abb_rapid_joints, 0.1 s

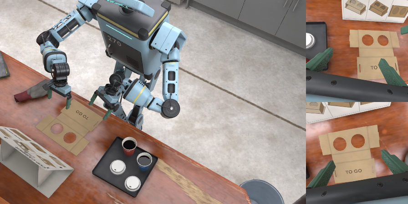R joints 77 22 -63 96 52 -99 -123, 529 -90 208, 29 2 -96, 7 -100 0, 110. L joints 65 37 -66 131 29 -92 -115, 444 110 208, 61 -14 -78, -21 -98 0, 110. Torso joints 492. Base. Camera 1178 810 1676, -53 -27 -80, -56 82 9
T_ROB_R: MoveAbsJ [77.2,21.7,-62.8,96.3,51.5,-98.9,-122.6], vmax, fine, tool0;
T_ROB_R: g_MoveTo 110.0;
T_ROB_L: MoveAbsJ [65.1,37.0,-66.0,130.7,29.1,-92.3,-115.4], vmax, fine, tool0;
T_ROB_L: g_MoveTo 110.0;
Set_torso [492.1];
Set_base [0.0,0.0,0.0];

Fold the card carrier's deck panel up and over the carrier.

T_ROB_R: MoveAbsJ [77.3,21.6,-62.9,96.2,51.5,-99.0,-122.5], vmax, fine, tool0;
T_ROB_L: MoveAbsJ [65.1,37.2,-65.9,130.8,29.1,-92.1,-115.4], vmax, fine, tool0;
Set_base [9.2,-13.2,0.3];
